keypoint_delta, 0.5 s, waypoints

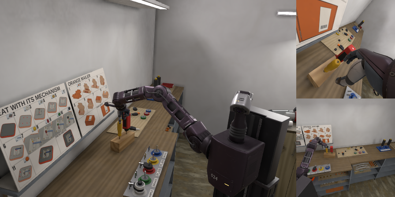R -142 600 1341, 0 100 0, 23 0 97, 52, tips 13 7 104, 20 71 105, 5 71 105, -8 34 55, -18 33 50. Base. Camera 817, 1 32 95, 100 -4 0

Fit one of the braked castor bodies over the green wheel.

R500500500499501497501501505t500500500i500500500m500500500r500500500l500500500 B495496500
